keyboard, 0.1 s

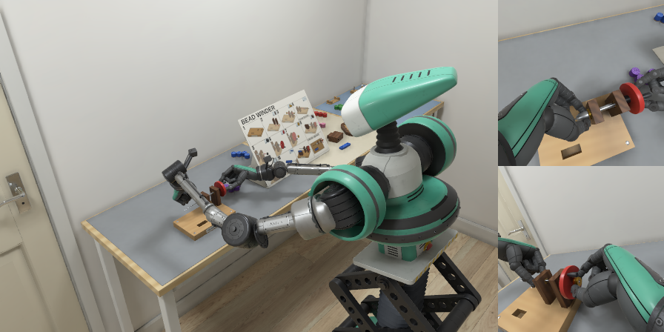R -153 894 1422, -74 44 -51, -66 -33 68, 5, tips 16 33 124, 16 64 125, 6 43 73, -10 40 65, -22 39 59. L -238 895 1338, 56 81 14, 65 -34 -68, 3, tips 15 -34 124, 16 -58 126, 7 -45 63, -10 -43 55, -22 -42 51. Base. Camera 1773, -3 50 87, 100 6 0

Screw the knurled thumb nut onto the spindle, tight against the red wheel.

R> d1 j1 x5 thumb -1 2 0 index 0 -3 -1 middle 0 -1 0 L> x3
